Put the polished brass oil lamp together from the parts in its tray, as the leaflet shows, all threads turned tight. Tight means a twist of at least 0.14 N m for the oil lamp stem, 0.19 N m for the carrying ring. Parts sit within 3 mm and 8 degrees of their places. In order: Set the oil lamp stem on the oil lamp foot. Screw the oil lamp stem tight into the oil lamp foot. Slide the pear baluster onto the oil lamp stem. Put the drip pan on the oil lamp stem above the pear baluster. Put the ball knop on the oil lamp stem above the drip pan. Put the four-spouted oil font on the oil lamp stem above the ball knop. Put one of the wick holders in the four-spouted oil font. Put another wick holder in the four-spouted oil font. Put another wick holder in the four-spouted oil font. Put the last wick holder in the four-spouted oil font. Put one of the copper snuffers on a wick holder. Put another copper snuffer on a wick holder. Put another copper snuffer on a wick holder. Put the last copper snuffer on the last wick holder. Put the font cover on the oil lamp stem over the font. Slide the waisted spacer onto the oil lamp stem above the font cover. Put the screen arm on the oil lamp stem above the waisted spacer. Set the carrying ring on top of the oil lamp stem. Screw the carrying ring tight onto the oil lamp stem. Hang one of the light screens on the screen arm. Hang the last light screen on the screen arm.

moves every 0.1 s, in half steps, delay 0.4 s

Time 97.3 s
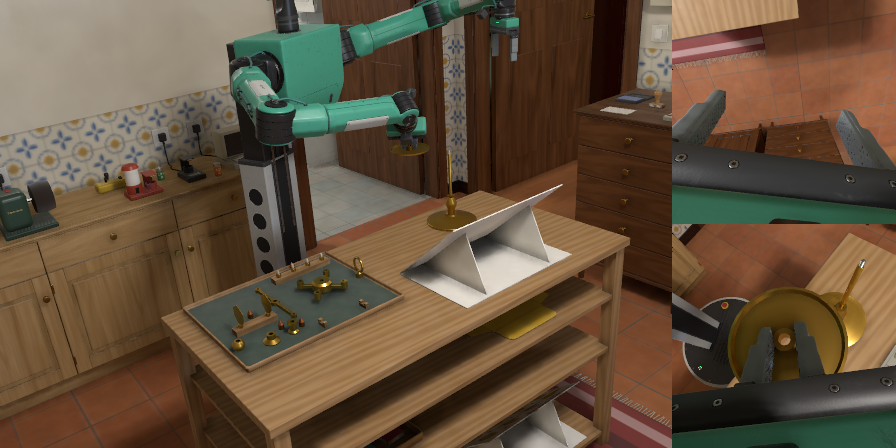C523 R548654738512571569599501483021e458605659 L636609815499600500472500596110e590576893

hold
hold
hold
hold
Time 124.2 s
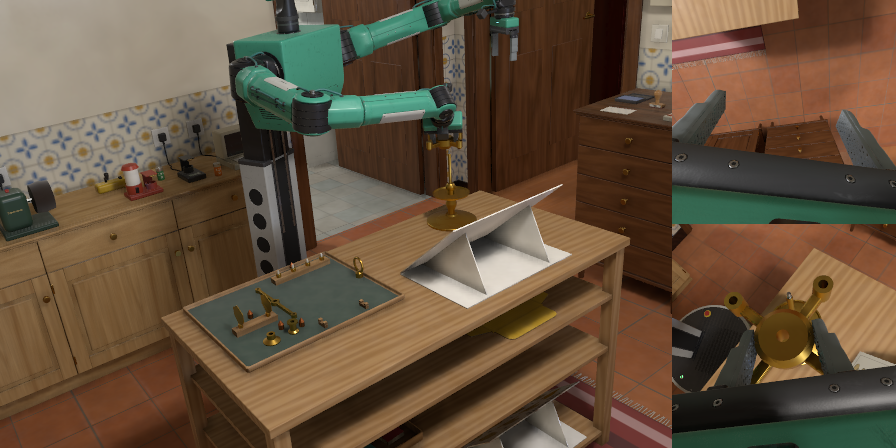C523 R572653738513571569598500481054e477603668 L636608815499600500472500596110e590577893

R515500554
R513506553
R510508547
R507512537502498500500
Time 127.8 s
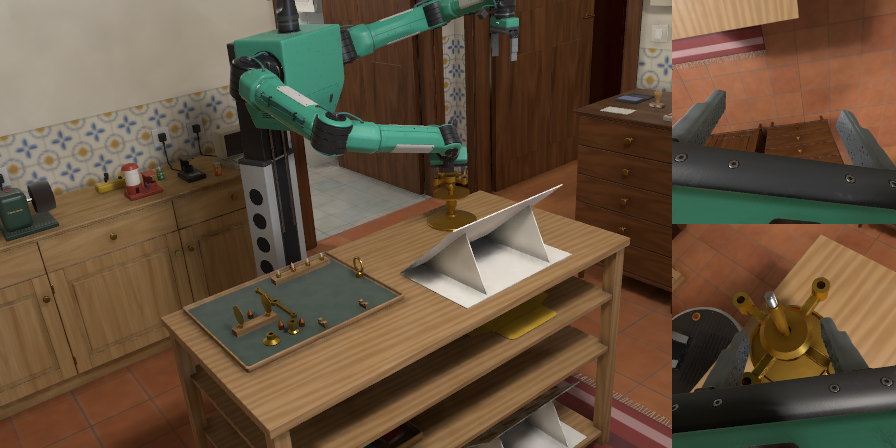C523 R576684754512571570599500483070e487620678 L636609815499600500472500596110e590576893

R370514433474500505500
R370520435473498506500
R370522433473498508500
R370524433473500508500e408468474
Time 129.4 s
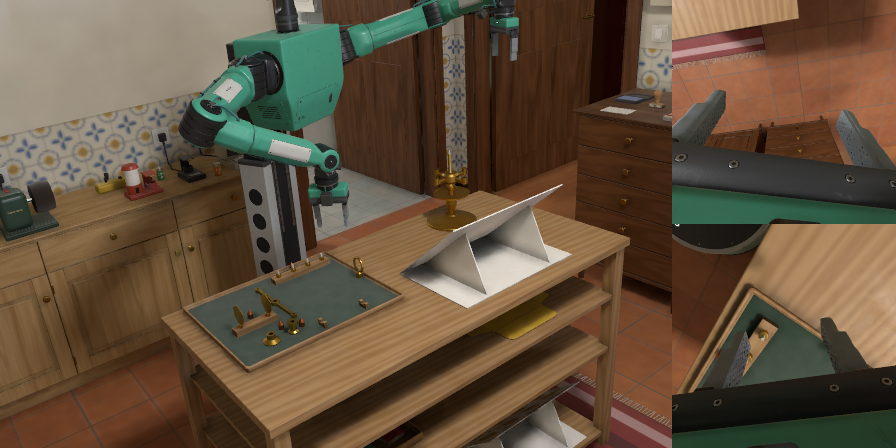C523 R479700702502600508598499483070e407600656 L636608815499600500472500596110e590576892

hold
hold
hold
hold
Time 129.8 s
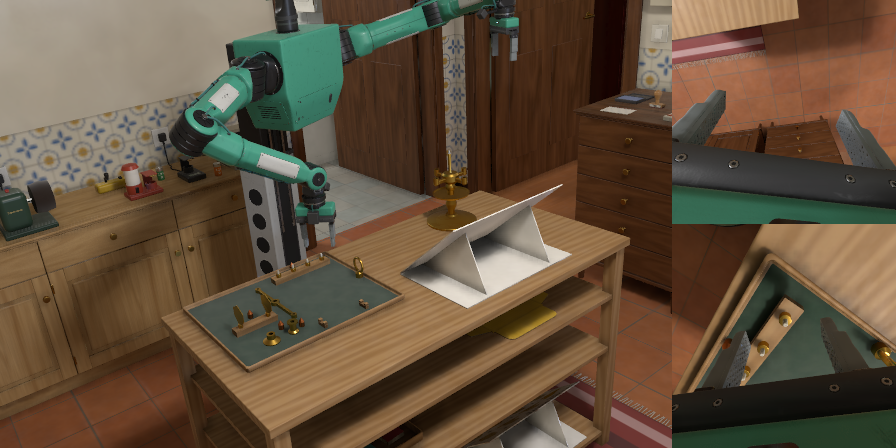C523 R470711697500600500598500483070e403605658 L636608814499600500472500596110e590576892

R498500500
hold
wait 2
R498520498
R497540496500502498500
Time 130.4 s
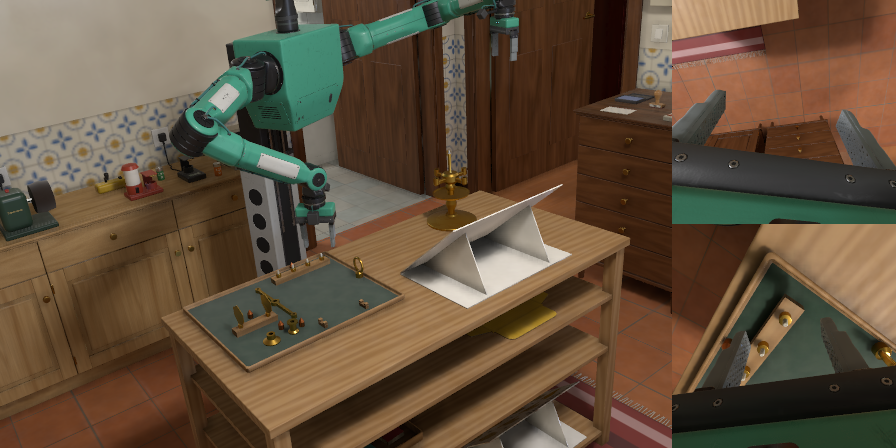C523 R470712697500600500598500483070e403605658 L636608814499600500472500596110e590576892

R500548498
R500542500
R498526500
hold
hold
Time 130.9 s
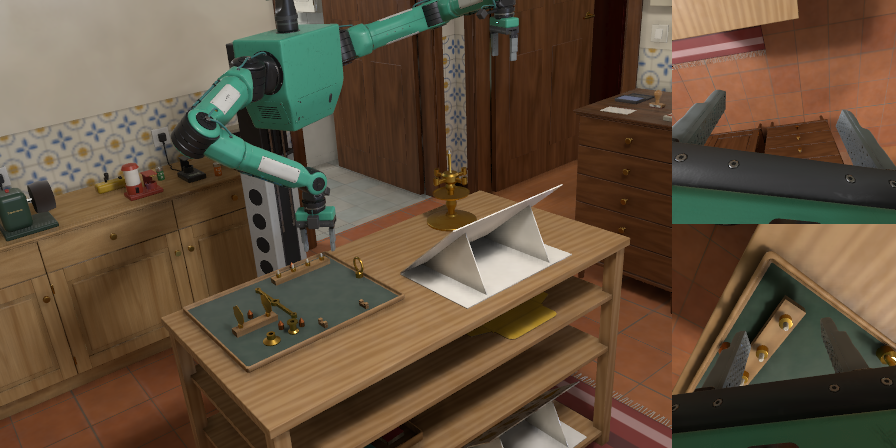C523 R470716696500600500598500482070e404607657 L636608815499600500472500596110e590576892

R498498502
R498498502500500500460
R500498502500500500460
R500498500500500500460
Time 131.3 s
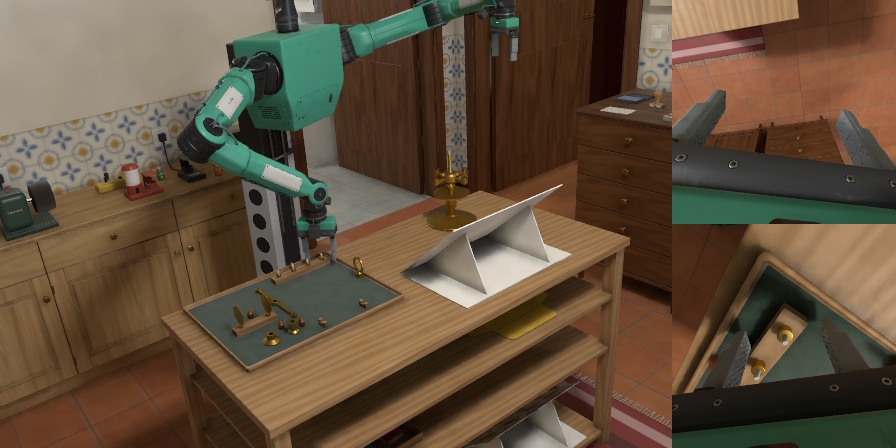C523 R470722696500600500598500482070e407610657 L636609814499600500472500596110e590576892

R498500500500500500460
R498500500500500500474
hold
R498496502
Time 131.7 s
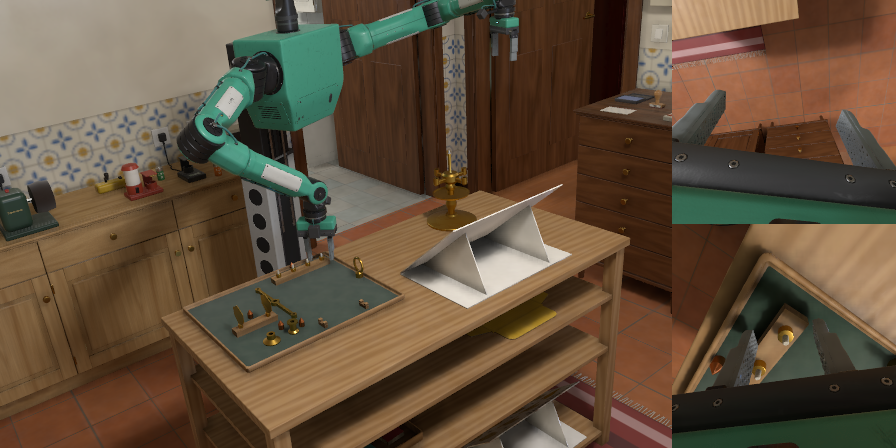C523 R470722696500600500598500482045e407610657 L636608815499600500472500596110e590576892

R498480502
R498458502
R503440504
R509428507
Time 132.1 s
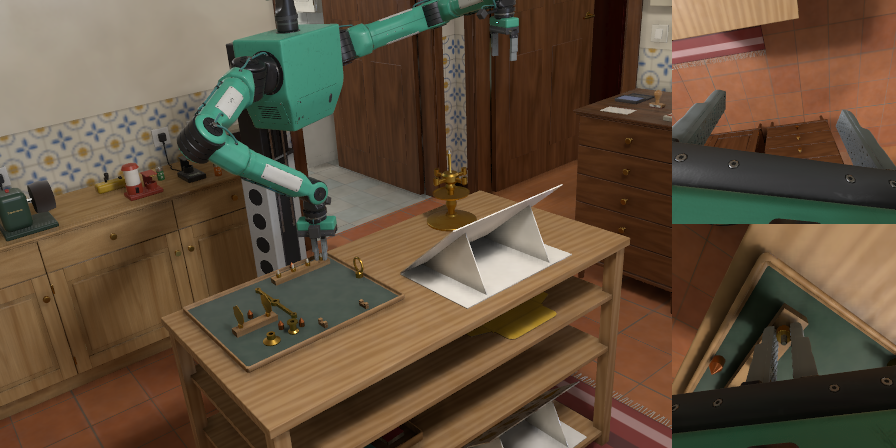C523 R470722696500600500598500482014e407610657 L636608815499600500472500596110e590576892

R531416518e511474494
R555410531
R576414542
R589426549
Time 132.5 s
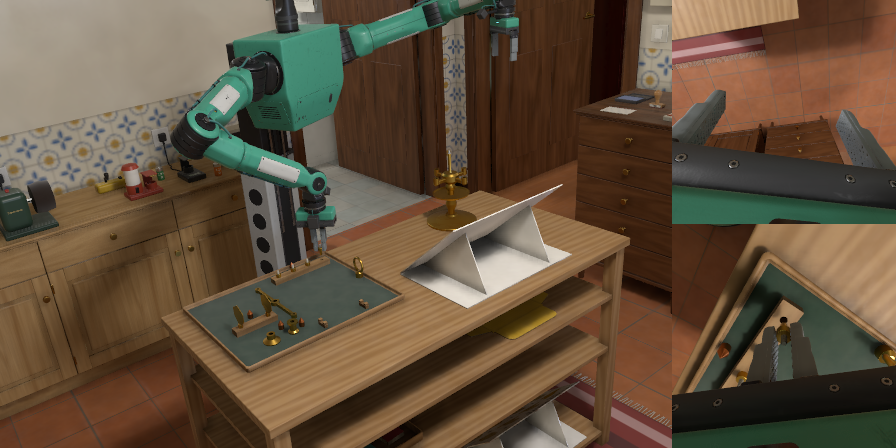C523 R471712696501600500598500482014e403607658 L636608814499600500472500596110e590576892

R598436553
R602444557e635488496
R603452559e638488506
R605456559e635486514
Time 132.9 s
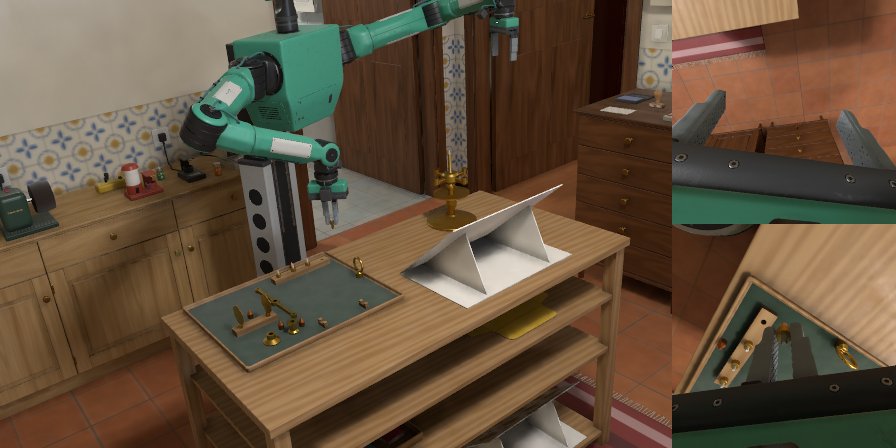C523 R484695703500600500598500482014e410602656 L636608814499600500472500596110e590577892

R609462558
R609464558
R609468560
R609472560
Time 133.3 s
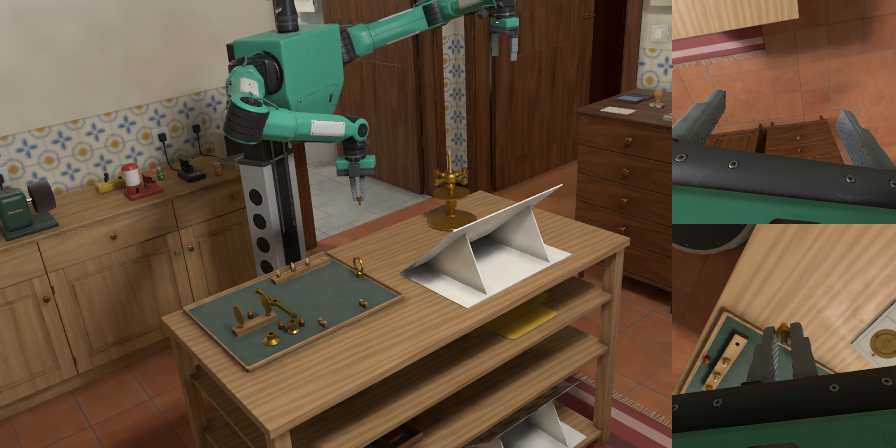C523 R506684715500600500598500482014e437600655 L636609815499600500472500596110e590576892

R609478560
R609484558e607496562
R604492557 Le503502494
R596498552
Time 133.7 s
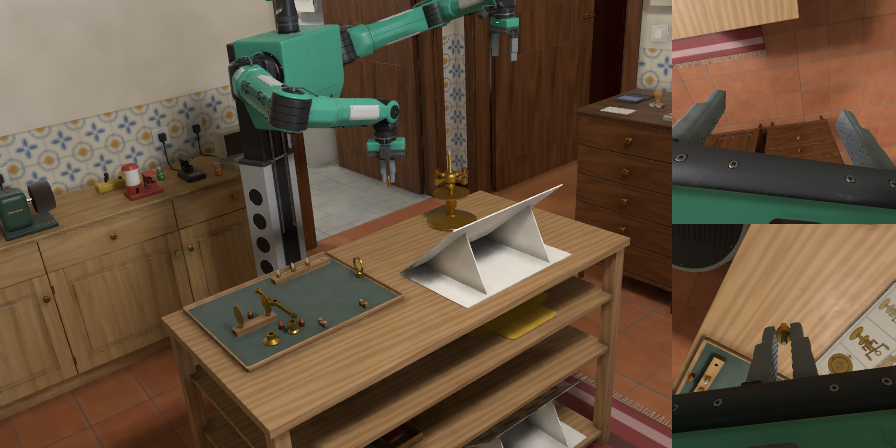C523 R530676728500600500598500482014e464598661 L636609815499600500472500596110e590577892

R570506539
R548508524
R521506509
hold
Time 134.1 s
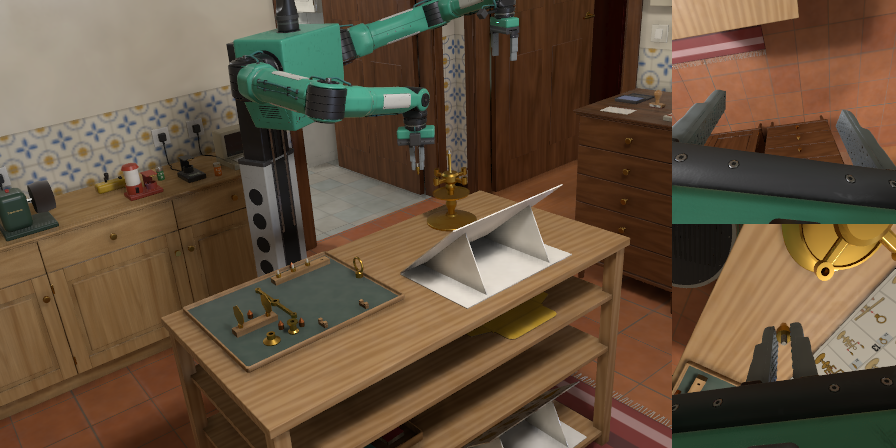C523 R553674740499600500598501482014e487598674 L636609815499600500472500596110e590576893

hold
R496500499
hold
hold
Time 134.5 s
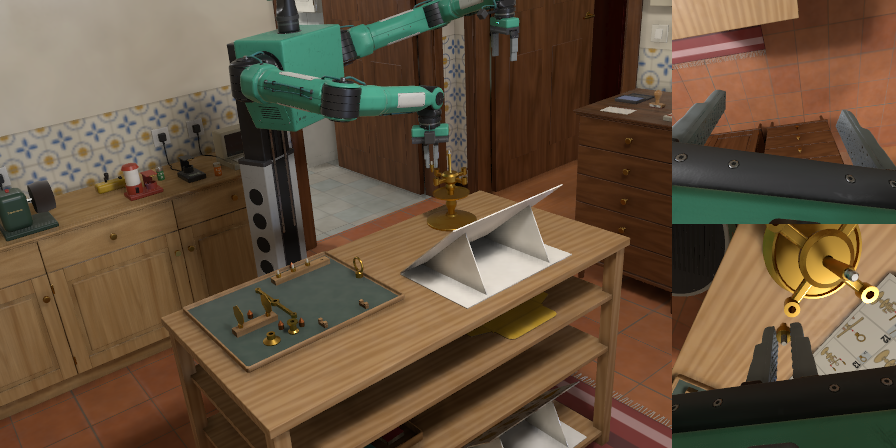C523 R562675745500600500598500482014e496600682 L636609815499600500472500596110e590577892

R496498499
hold
R496500499
R496500499
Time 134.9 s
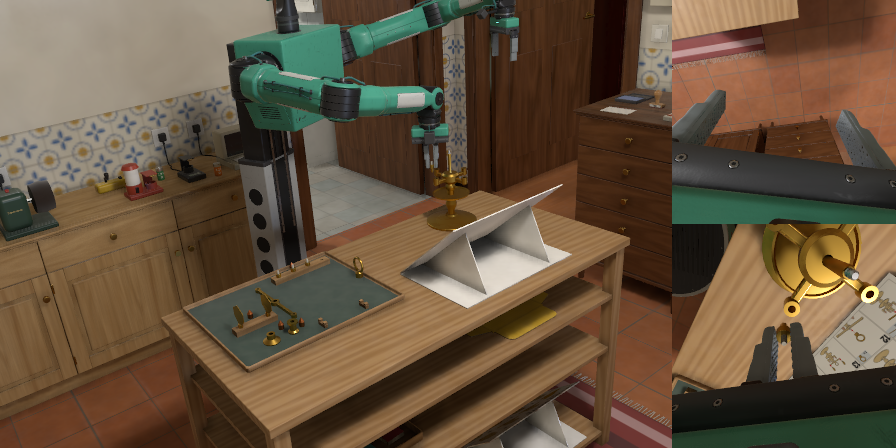C523 R562676745500600500598500482014e496600682 L636609815499600500472500596110e590577892

hold
hold
R509506505
R517514508500498498500
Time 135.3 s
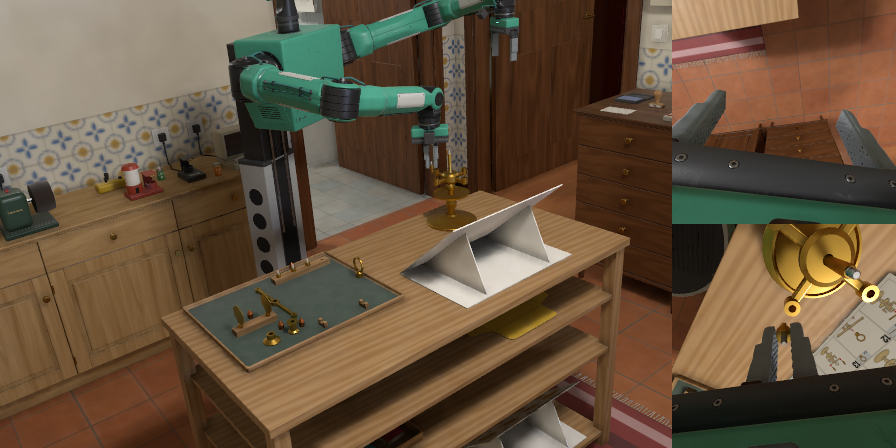C523 R562676745500600500598500482014e496600681 L636609815499600500472500596110e590577892

R513520508
R506520503
R500518500
R498516498
R496514499
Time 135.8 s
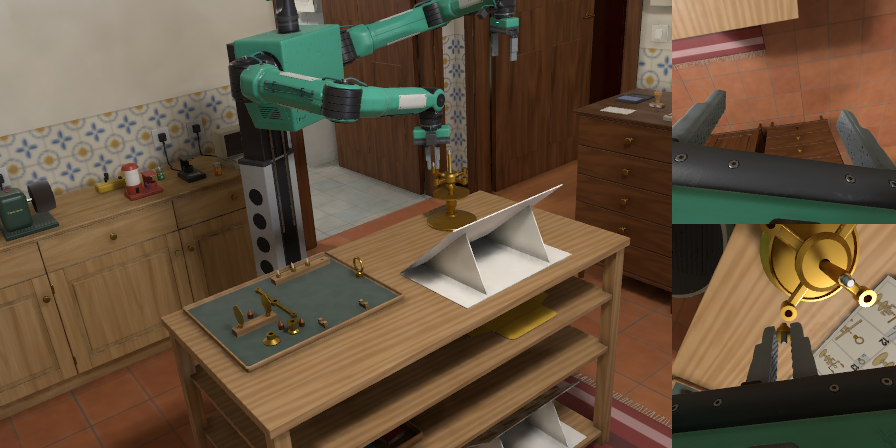C523 R564677745501600500598499482014e497601683 L636609815499600500472500596110e590577892

R496514501
R498514500
R498514500
hold
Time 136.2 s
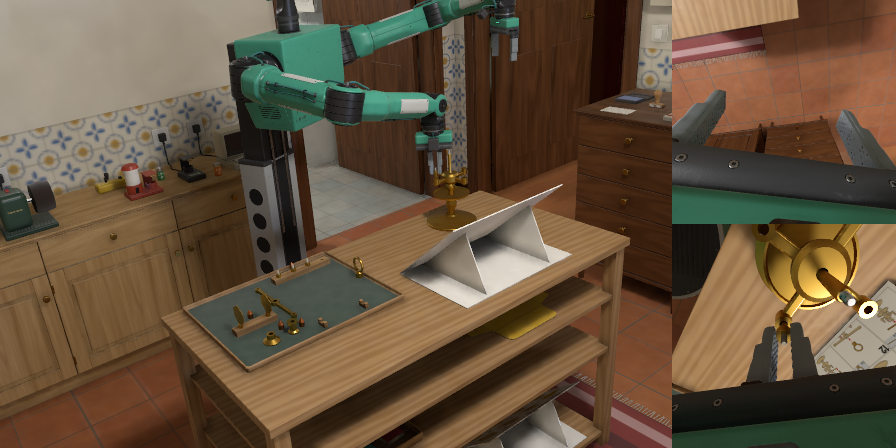C523 R565682746501600500598499483014e498604684 L636609815499600500472500596110e590577892

hold
hold
hold
R496500499500500500516
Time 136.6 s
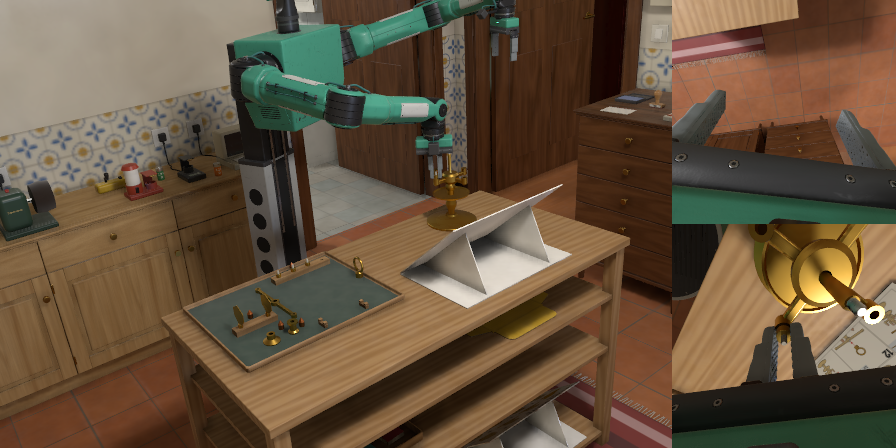C523 R565685746501600500598499483014e498606684 L636609815499600500472500596110e590577892

hold
hold
R498498500
hold
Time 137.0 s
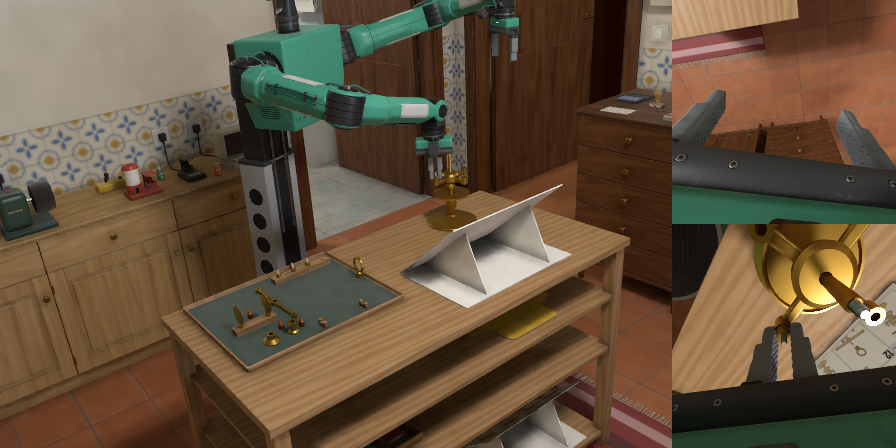C523 R565685746501600500598499483014e498606684 L636609815499600500472500596110e590577892

hold
R496494499
R496480499
R496464499
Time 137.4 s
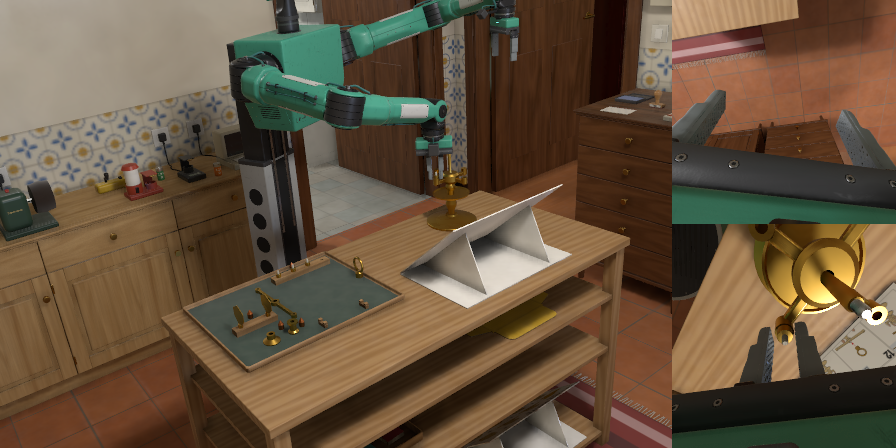C523 R565686746501600500598499483030e498606684 L636609815499600500472500596110e590577892

R485456494
R466460484
R435472466
R409486452e429482439
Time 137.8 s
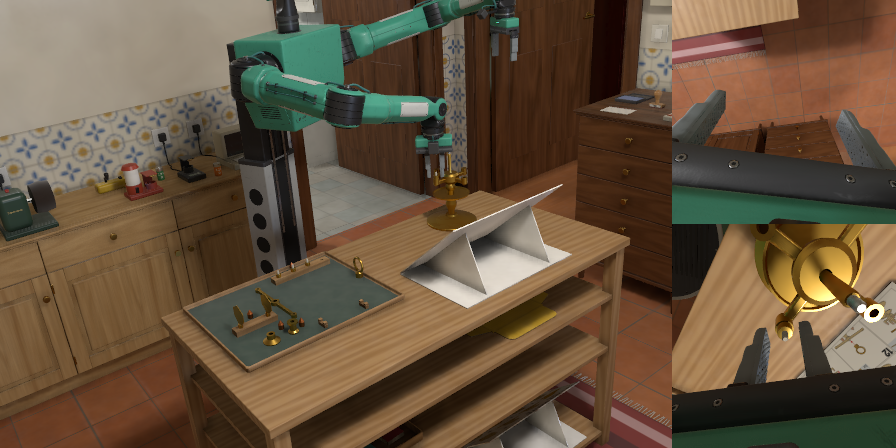C523 R565683746501600500598499483030e498605684 L636609815499600500472500596110e590577892

R393500442e415486435
R387506438
R383512439
R383518439500500502500
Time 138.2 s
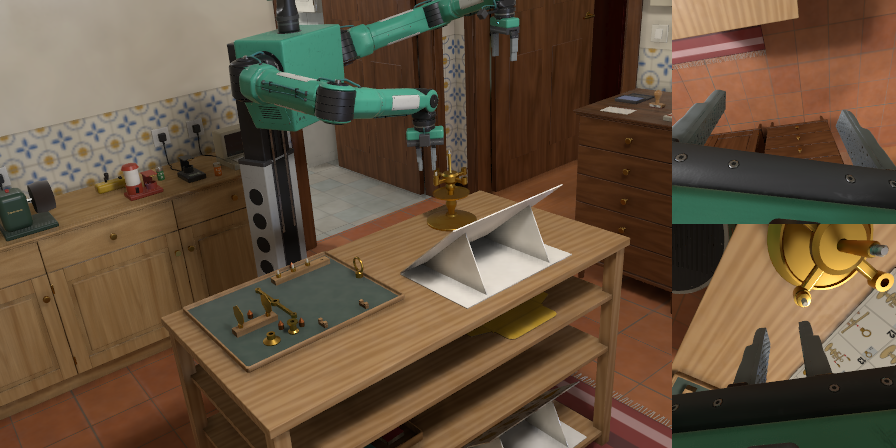C523 R556676741501600500598499483030e492601678 L636609815499600500472500596110e590577892

R385520439
R385522439
R387526440e379500470
R385528441
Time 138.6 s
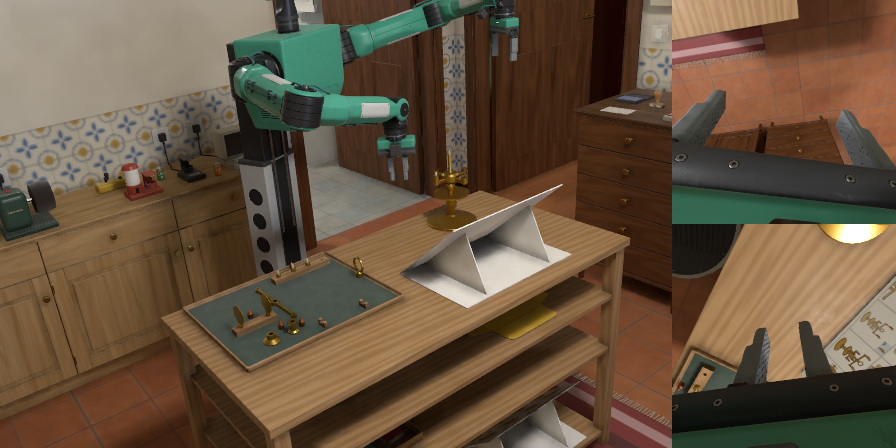C523 R532678728502600500598498483030e472599664 L636609815499600500472500596110e590577892

R387530440
R387534440
R389536440
R389540442
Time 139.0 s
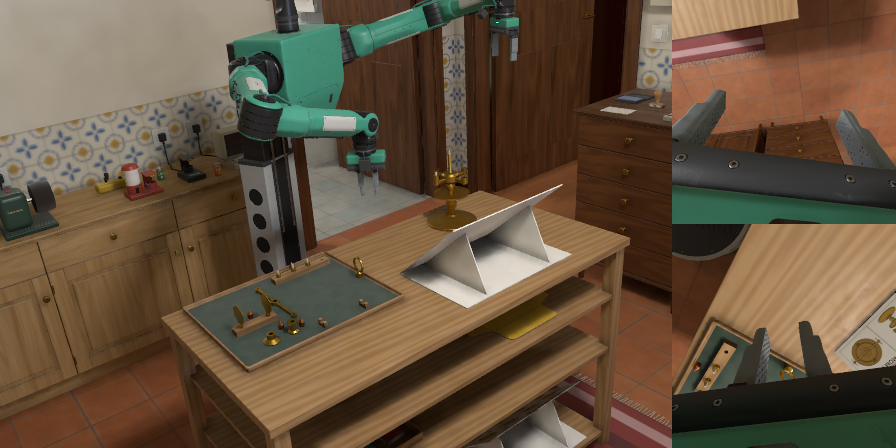C523 R508683715501600500598499483030e445600656 L636608815499600500472500596110e590577892

R392548444
R398554447
R411562451
R428568461
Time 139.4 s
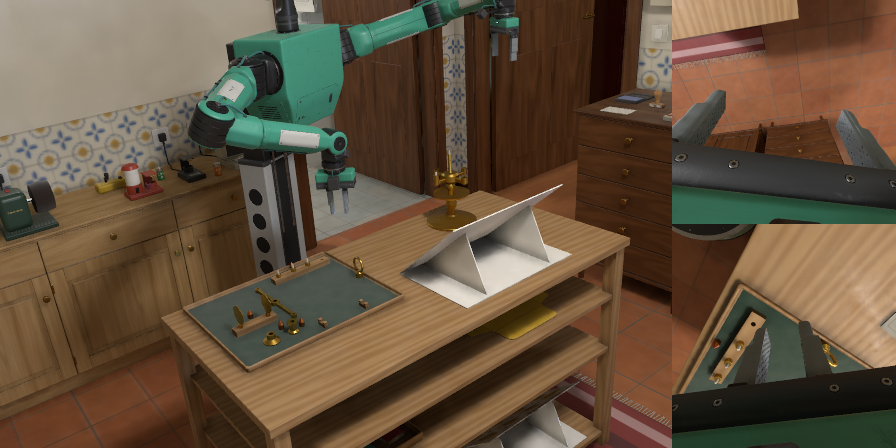C523 R485690702501600500598499483030e415601655 L636608815499600500472500596110e590577892

R452562476
R476546489e512504496
R494524497e519502493
R500506500e512502496
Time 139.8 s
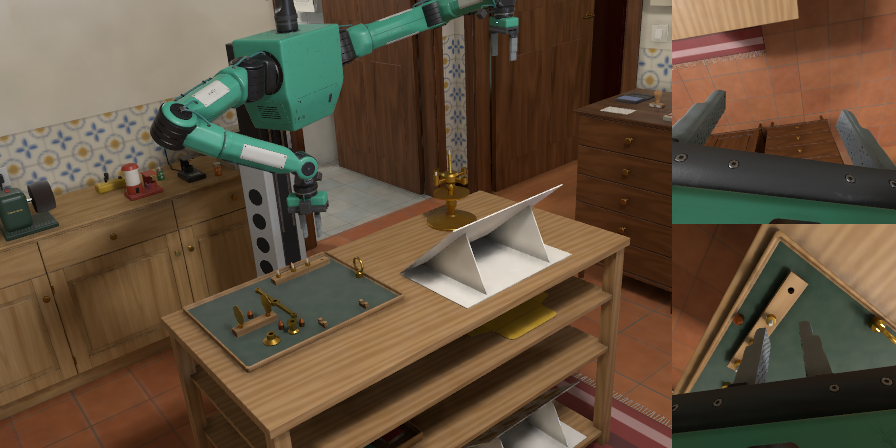C523 R464703691501600500598499483030e391601661 L636608815499600500472500596110e590577892

R496500503e502504500
hold
hold
hold
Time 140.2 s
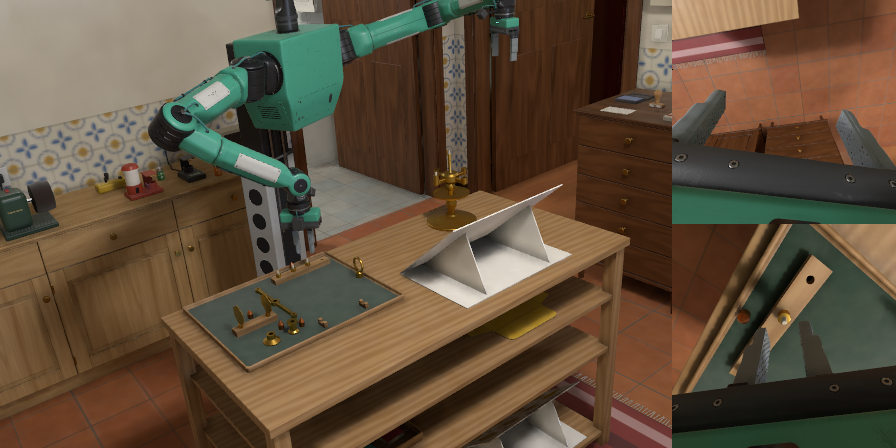C523 R460712689501600500598500483030e389601662 L636609814499600500472500596110e590577892

hold
R500498502
R502498502
hold
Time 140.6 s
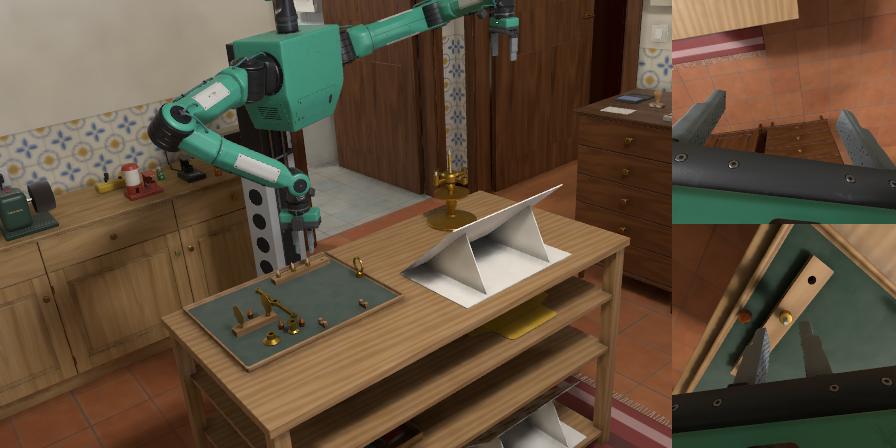C523 R460712689501600500598499483030e389602662 L636608814499600500472500596110e590577892

hold
hold
R498520500498502502500
R496542501
R498550500
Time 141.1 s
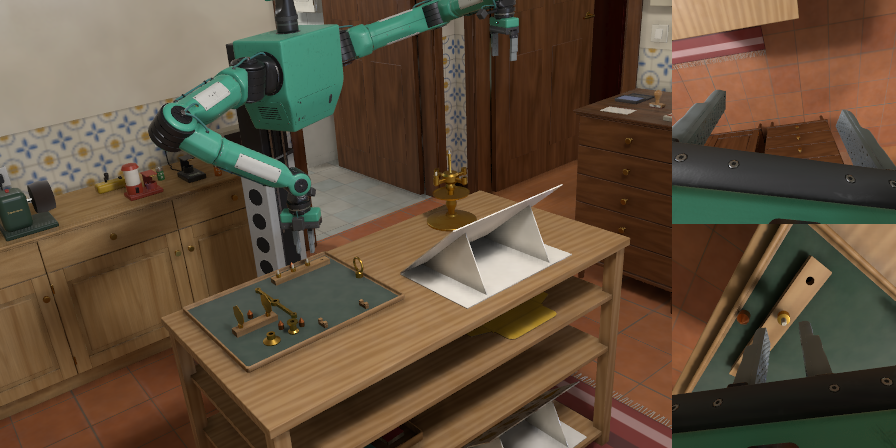C523 R460712689501600500598499483030e389602662 L636608814499600500472500596110e590577892

R498542500e522522495
R498526500e510518499
hold
hold
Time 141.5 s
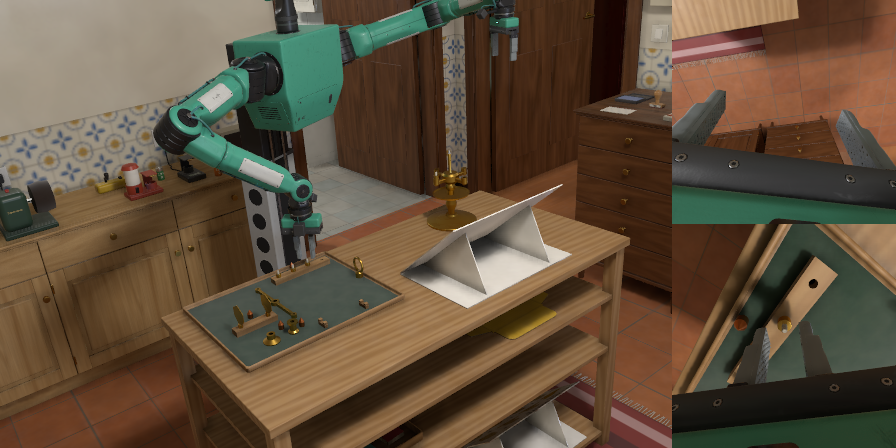C523 R460717689499600500598501482030e393604661 L636608815499600500472500596110e590577892

hold
R500498502500500500470
hold
hold
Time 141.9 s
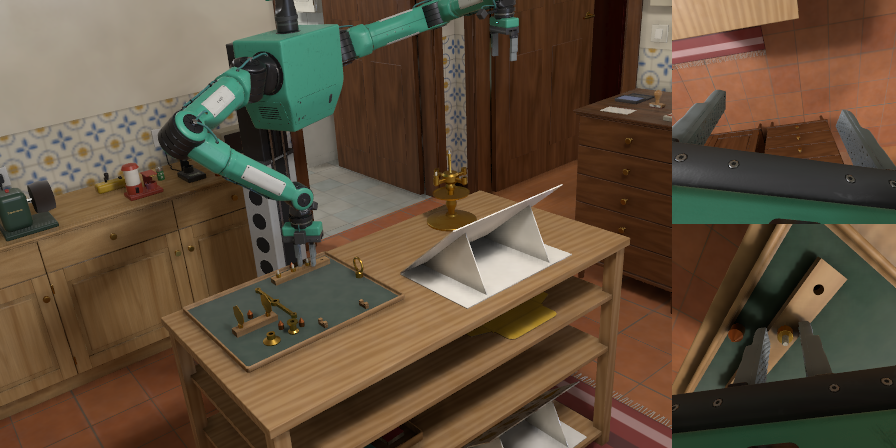C523 R460722689499600500598500482030e395607660 L636608814499600500472500596110e590577892

hold
R498496500
R498478500
R500458502
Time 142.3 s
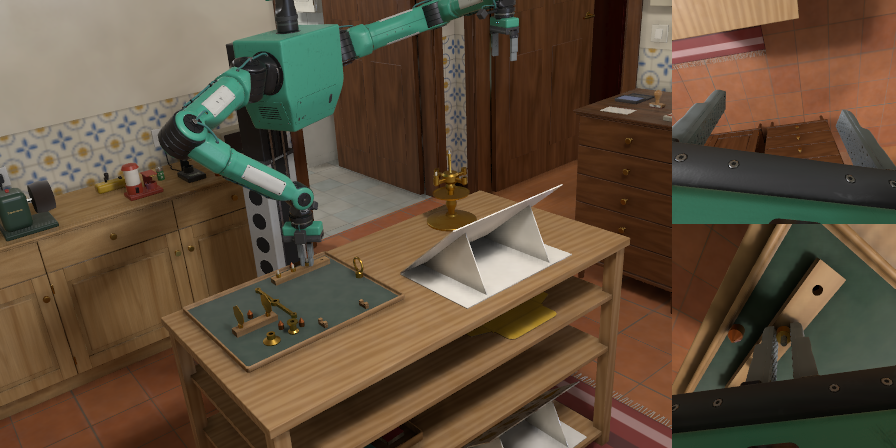C523 R460722689499600500598501482014e395607660 L636608814499600500472500596110e590577892

R504442503
R511432509
R539420519
R567416531
R590422538
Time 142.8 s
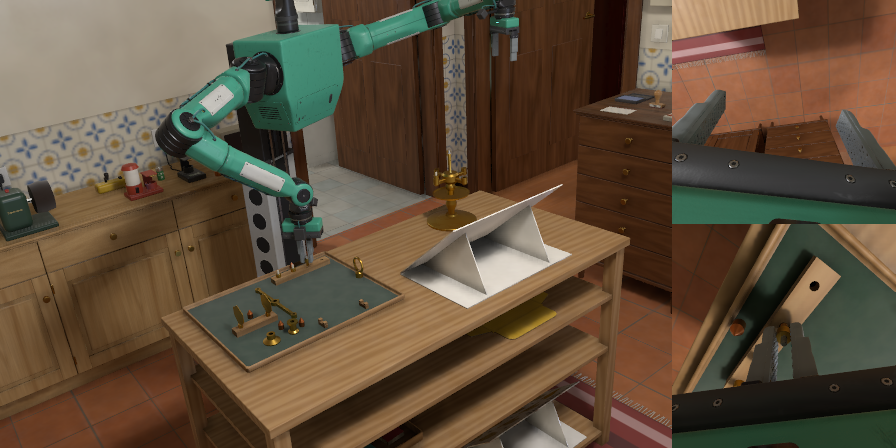C523 R460718689500600500598500482014e393605661 L636609814499600500472500596110e590577892

R601434543e607498470
R607444548
R609452548
R612458550
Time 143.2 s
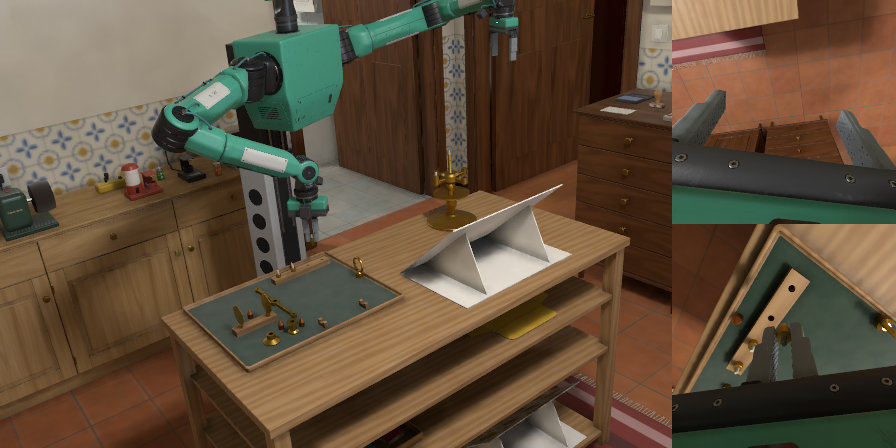C523 R468702692500600500598500482014e393602660 L636608815499600500472500596110e590577892

R612462550
R614464551e640494509
R616468551e635488516
R616470549
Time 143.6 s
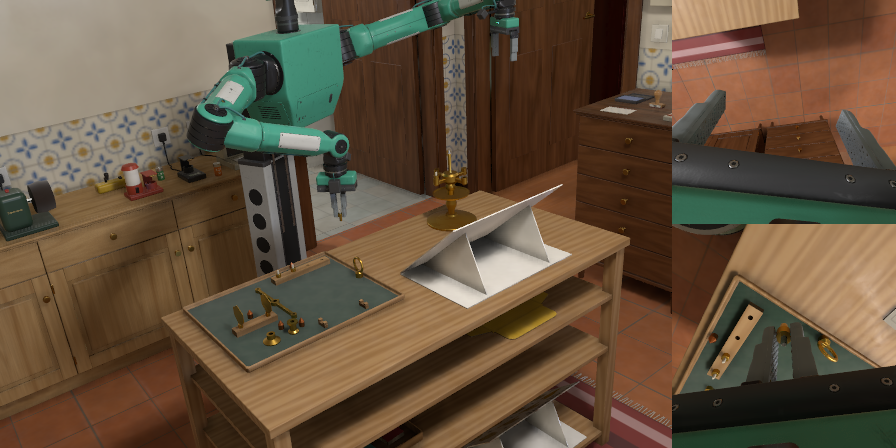C523 R491690702499600500598501482014e417603655 L636609814499600500472500596110e590577892

R614472549
R614474551
R616476551
R616480549
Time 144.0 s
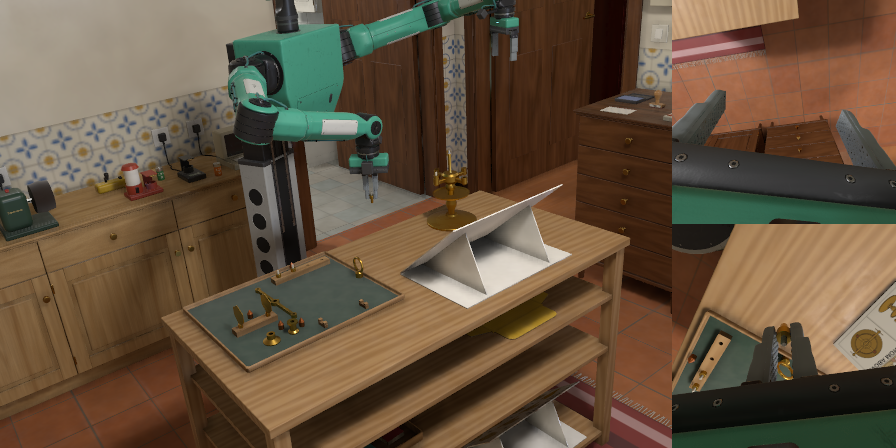C523 R516682712499600499598501482014e446601656 L636608815499600500472500596110e590577892

R618482549
R616486549
R616488549
R609494546
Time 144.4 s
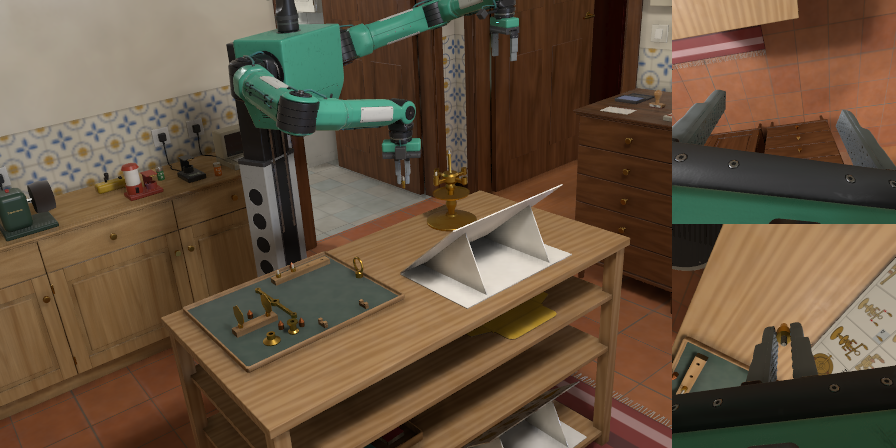C523 R541677723499600500598501482014e471601665 L636609815499600500472500596110e590577893

R598500541
R575508530
R549510520
R523506507
